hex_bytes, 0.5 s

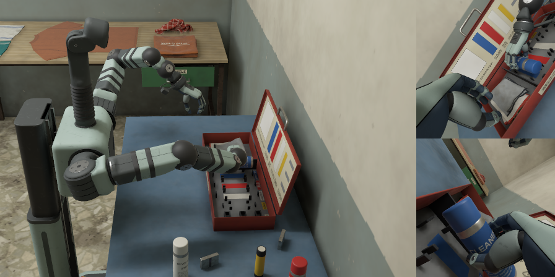R 127 1063 1586, 10 92 39, -7 -38 92, 34, tips 13 14 104, 18 60 105, 3 62 105, -10 64 102. L -29 907 1709, 9 100 -1, -99 9 9, 23, tips 13 -21 104, 18 -57 105, 3 -57 105, -11 -57 103. Base. Camera 1132, 1 52 86, 100 -3 0

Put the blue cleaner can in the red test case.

80E7CE87C800800800C3F800800800800800800800800800800800800800800800800800800B72800800800800800800800800800800800800800800800
